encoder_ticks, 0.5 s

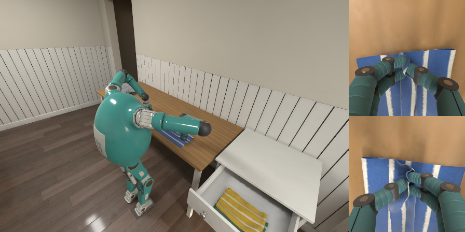R joints 68 70 -80 123 64 -70 -113, 388 -238 835, 18 -1 -98, -98 -12 -18, 0, tips 0 -7 143, 12 9 145, -12 9 145. L joints 97 73 -119 124 -115 48 75, 380 268 836, 19 0 -98, 98 -9 19, 0, tips 0 6 144, 12 -8 145, -12 -7 146. Torso joints 488. Base. Camera -398 -843 1666, 62 59 -52, 71 -70 5
2822,2842,1133,3448,2772,1255,762,0,0,-7,143,12,9,145,-12,9,145,3150,2873,695,3462,744,2589,2901,0,0,6,144,12,-8,145,-12,-7,146,488,0,0,2048

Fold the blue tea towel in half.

2825,2839,1136,3435,2800,1253,754,0,0,-7,143,12,9,145,-12,9,145,3155,2871,695,3455,776,2592,2886,6,0,13,145,12,-12,146,-12,-12,146,488,0,0,2048
